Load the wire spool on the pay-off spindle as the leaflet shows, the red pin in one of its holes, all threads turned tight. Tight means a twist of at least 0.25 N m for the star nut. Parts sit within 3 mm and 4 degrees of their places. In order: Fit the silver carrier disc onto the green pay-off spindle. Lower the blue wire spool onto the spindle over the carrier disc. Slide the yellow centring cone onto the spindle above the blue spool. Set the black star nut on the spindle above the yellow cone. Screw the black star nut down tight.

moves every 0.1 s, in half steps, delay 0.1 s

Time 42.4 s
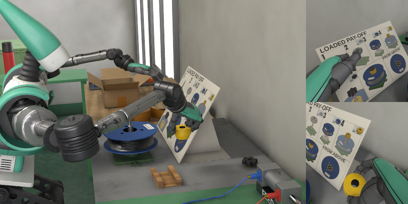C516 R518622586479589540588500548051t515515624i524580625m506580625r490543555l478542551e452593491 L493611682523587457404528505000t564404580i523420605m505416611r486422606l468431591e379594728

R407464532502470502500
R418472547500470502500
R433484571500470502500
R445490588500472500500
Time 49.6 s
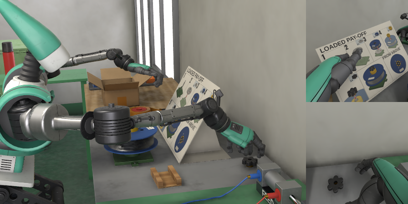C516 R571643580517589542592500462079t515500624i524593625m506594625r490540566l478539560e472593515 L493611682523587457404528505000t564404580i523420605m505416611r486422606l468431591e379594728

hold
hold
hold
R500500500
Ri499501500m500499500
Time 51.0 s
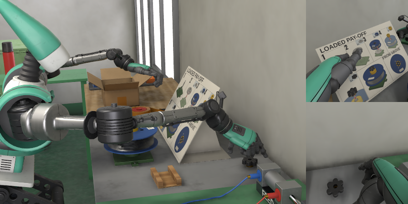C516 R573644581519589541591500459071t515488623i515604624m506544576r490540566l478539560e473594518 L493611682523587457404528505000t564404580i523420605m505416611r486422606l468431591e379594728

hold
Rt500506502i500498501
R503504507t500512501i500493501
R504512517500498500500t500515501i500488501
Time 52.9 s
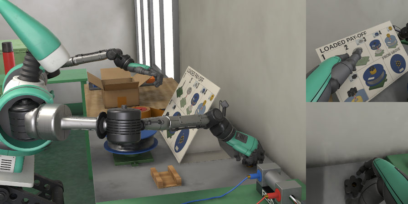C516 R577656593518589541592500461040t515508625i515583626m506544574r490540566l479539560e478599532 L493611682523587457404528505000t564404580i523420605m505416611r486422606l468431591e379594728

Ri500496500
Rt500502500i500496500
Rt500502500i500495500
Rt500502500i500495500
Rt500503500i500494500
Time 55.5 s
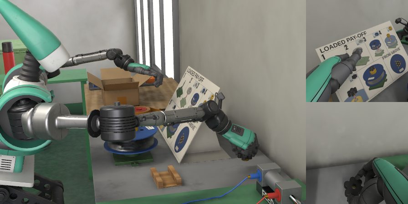C516 R570644584518589542592499462025t515516624i515568625m506545563r490541557l478541551e472593516 L493611681523587457404528505000t564404580i523420605m505416611r486422606l468431591e379594728

R407446502500454502500t501515498i502485496
R399446510500452502500t501517497i502484495
R398446514500454502500t501519497i502482495m500500499
R398444514500454502500
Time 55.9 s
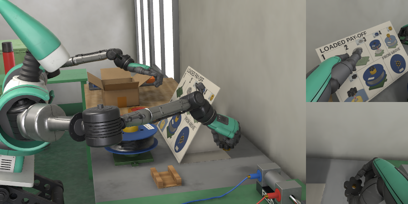C516 R554634584507589544599499486024t515517624i515567625m506545563r490543556l478541551e465591505 L493611682523587457404528505000t564404580i523420605m505416611r486422606l468431591e379594728

R398444514500454502500e459490456
R398446514502452502500r499501499e460492460
R399450520502454502500
R401456529500454502500
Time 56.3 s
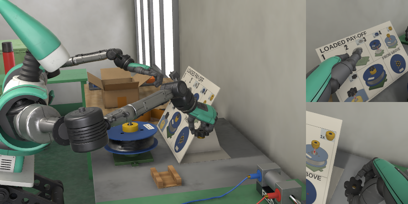C516 R534623586493589544599499516024t515517624i515567625m506545562r490543556l478541551e457589496 L493611682523587457404528505000t564404580i523420605m505416611r486422606l468431591e379594728

R407468549500454502500
R415482567500452502500
R420494582500452502500
R421498587500454500500e530488531
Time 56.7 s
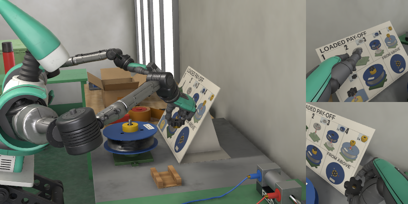C516 R515617594480589540589500546024t515517624i515567625m506545562r490543556l478541551e455589494 L493611681523587457404528505000t564404580i523420605m505416611r486422606l468431591e379594728

R421500587500456500500
R421498587500456500500
R421502585500456502500
R428500582502458502500
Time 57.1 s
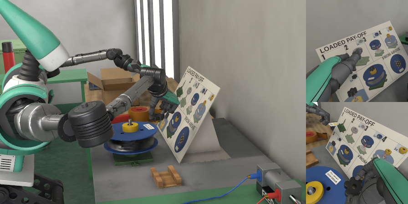C516 R498617611469590531571500571024t515517624i515567625m506545562r490543556l478541551e462587501 L493611682523587457404528505000t564404580i523420605m505416611r486422606l468431591e379593728

R442500565502468500500
R459498544500478500500e521494533
R479498522500488500500e510490519
R492498508e503496505
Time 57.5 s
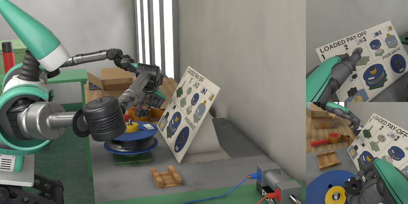C516 R486617624462589523552500585024t515517624i515567625m506545562r490543556l478541551e468587510 L493611682523587457404528505000t564404580i523420605m505416611r486422606l468431591e379593728

hold
hold
hold
R496500499
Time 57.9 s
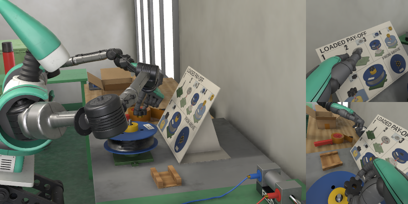C516 R485617625461589523550500586024t515517624i515567625m506545562r490543556l478541551e468586511 L493611682523587457404528505000t564404580i523420605m505416611r486422606l468431591e379594728

R490500500
R480502498
R470502495
R466504496
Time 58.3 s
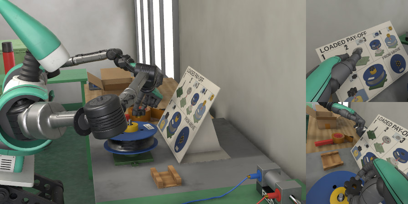C516 R483617625461589523550500586024t515517624i515567625m506545562r490543556l478541551e468586511 L493611682523587457404528505000t564404580i523420605m505416611r486422606l468431591e379594728

R466504496
R472506498
R480508498
R490512498
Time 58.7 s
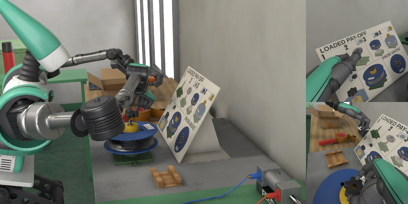C516 R476618624461589523551500586024t515517624i515567625m506545562r490543556l478541551e467586508 L493611682523587457404528505000t564404580i523420605m505416611r486422606l468431591e379594728

R496516499
R498522500
R500518500t501514498i503486496
R500512500t501509499i502491498
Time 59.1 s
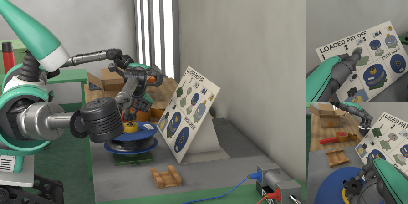C516 R475621623461589522551500586022t514518624i515566625m506545562r490543556l478541551e467587508 L493611682523587457404528505000t564404580i523420605m505416611r486422606l468431591e379594728

R498508500t501508499i501492498
Rt501510498i501490497
Rt501508499i501492498
Rt501503500i501498500
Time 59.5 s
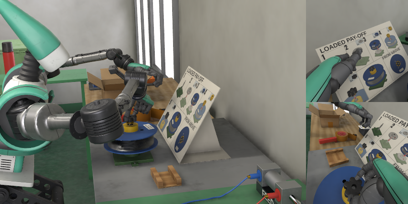C516 R475622623461589523551500586023t514517624i516566625m506545562r490543556l478541551e466588507 L493611682523587457404528505000t564404580i523420605m505416611r486422606l468431591e379594728

Rt501500500i500501500
Rt501499500i500502500
R498504502t500498500i500502500
Rt500498500i500502500
Rt501495500i500507500m500500502r500499501l500499501
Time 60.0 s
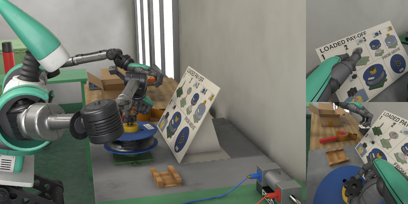C516 R475623623461589523551500586028t513514624i516569625m506545562r490543556l478541551e467588508 L493611682523587457404528505000t564404580i523420605m505416611r486422606l468431591e379594728

Rt501490500i500516500m500499506r500500503l501498503
Rt502488500i500515500m500498507r500499504l501498505
Rt501494500m500499507r501497505l500500504
Rt500501500i499503500m500500506r500498505l500500502
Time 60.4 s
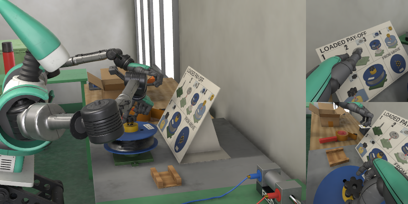C516 R475623624461589523551500586045t515504624i516585625m506543569r490542560l479539555e467588508 L493611682523587457404528505000t564404580i523420605m505416611r486422606l468431591e379594728

Rt500504500r500499505l500500502
R500500500498500498500
R498498500494500488500r500500502l500500502
R495496503487500477500r500500501e502470511
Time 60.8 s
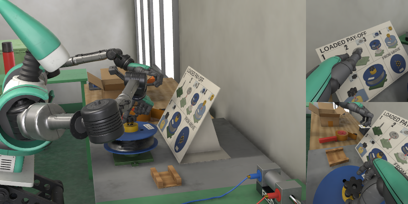C516 R475623624462590522551500586043t515507624i515586625m506543574r490540565l478539557e467588508 L493611682523587457404528505000t564404580i523420605m505416611r486422606l468431591e379594728

R491494504476500462500l501500502
R490494506470502450500
R490496506474502453500
R493496505479500465500
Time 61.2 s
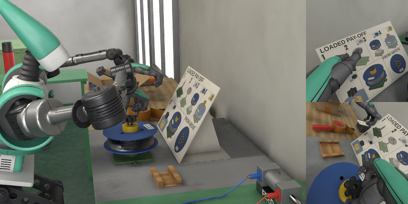C516 R475623624488599507551500586043t515507624i515586625m506543574r490540566l479539559e467580512 L493611682523587457404528505000t564404580i523420605m505416611r486422606l468431591e379594728

R496498501488500481500
hold
R500500500
hold
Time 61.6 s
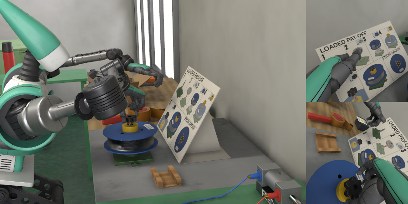C516 R475623624500600500551500586043t515507624i515586625m506543574r490540566l479539560e468575517 L493611681523587457404528505000t564404580i523420605m505416611r486422606l468431591e379594728

hold
R505498507
R509498516e505492515
R494500534e510486535
R481500547e513480552
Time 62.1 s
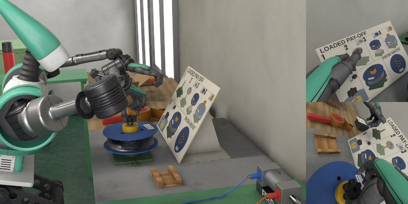C516 R476623626500600500551500586045t515504624i515586625m506543574r490540566l479539560e469575518 L493611681523587457404528505000t564404580i523420605m505416611r486422606l468431591e379594728

R493500558t501505501
R520500558t501507501
R549500536500500500500t500509501
R564502506t497510500
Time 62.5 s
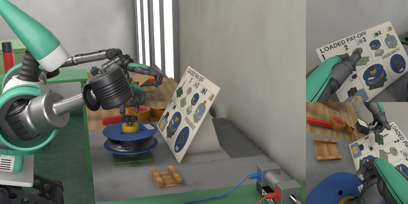C516 R475623636500600500551500586047t518503625i515586625m506543574r490540566l479539560e472572528 L492611682523587457404528505000t564404580i523420605m505416611r486422606l468431591e379594728

R558502472t495507499
R537502447
R502500437t494498500
R470502442t495494500
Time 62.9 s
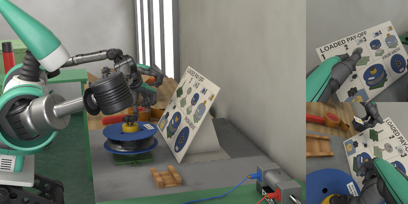C516 R485623630500600500551500586033t514517624i515586625m506543574r490540566l479539560e471576522 L493611682523587457404528505000t564404580i523420605m505416611r486422606l468431591e379594728

R445502469t498491500
R434502501t503490500e494484499
R445500537t506492501
R468500558t509497501
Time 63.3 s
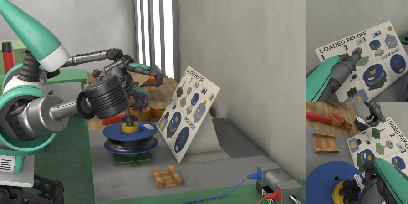C516 R475623627500600500551500586047t508503623i515586625m506543574r490540566l479539560e469574521 L493611681523587457404528505000t564404580i523420605m505416611r486422606l468431591e379594728

R506498563t509502501
R536500551t506507501
R557500521t502509501
R562502489t498510501
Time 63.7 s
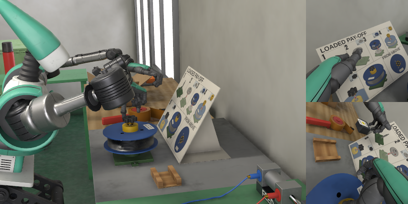C516 R477623637500600500551500586048t521501624i515586625m506543574r490540566l479539560e472573529 L493611682523587457404528505000t564404580i523420605m505416611r486422606l468431591e379594728

R549500458t495507500
R522502437t492501500e483510441
R485502437t491495499
R456502451t494490500
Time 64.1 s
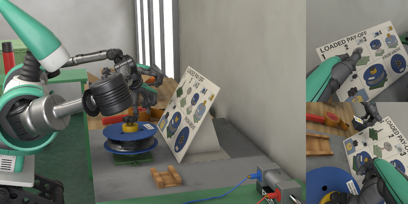C516 R485623630500600500551500586032t517518624i515586625m506543574r490540566l479539560e471575524 L493611682523587457404528505000t564404580i523420605m505416611r486422606l468431591e379594728

R436502485t498487500
R434502518t504488500
R456500550t507493500
R486500562t509499500
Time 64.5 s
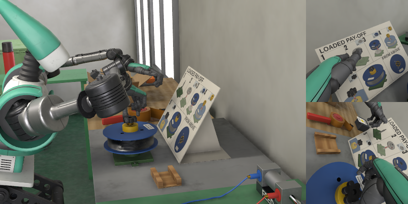C516 R474624629500600500551500586049t510501623i515586625m506543574r490540566l479539560e470574522 L493611681523587457404528505000t564404580i523420605m505416611r486422606l468431591e379594728

R522500556t507503501
R549500538t503506500e510498537
R561500503t500507501
R558500472t494508500
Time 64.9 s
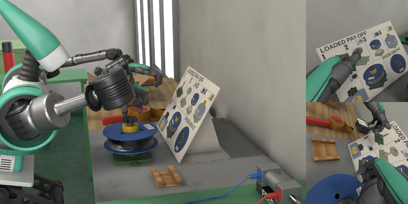C516 R479624637500600500551500586047t523503624i515586625m506543574r490540566l479539560e472573530 L493611682523587457404528505000t564404580i523420605m505416611r486422606l468431591e379594728

R535502446t492504500
R507502434t489497500
R468504442t492491500
R442502464t496488500
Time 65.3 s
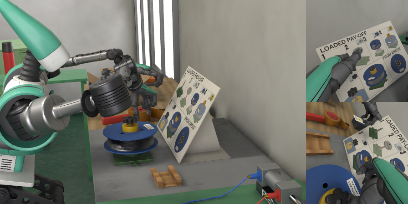C516 R485624628500600500551500586033t513516624i515586625m506543574r490540566l479539560e471575523 L493611682523587457404528505000t564404580i523420605m505416611r486422606l468431591e379594728

R434502501t502489500
R443500534t505492500
R471500557t507497501e516480557
R502500564t508501501e517484561
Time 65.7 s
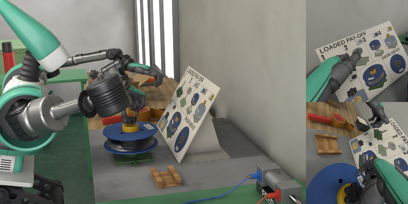C516 R473624630500600500551500586050t512500624i515586625m506543574r490540566l479539560e471574524 L493611681523587457404528505000t564404580i523420605m505416611r486422606l468431591e379594728

R536500549t505505501e512492546
R556502523t501509501
R562500487t498510500
R551500456t495507500
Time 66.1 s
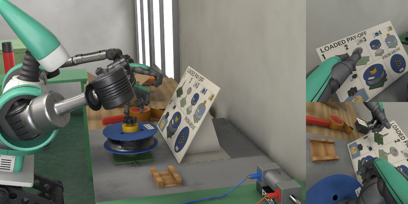C516 R480624638500600500551500586045t523505625i515586625m506543574r490540566l479539560e472573530 L493611682523587457404528505000t564404580i523420605m505416611r486422606l468431591e379594728

R520502437t493502500
R486502435t493495500
R455502455t495491500
R439502480t500487500
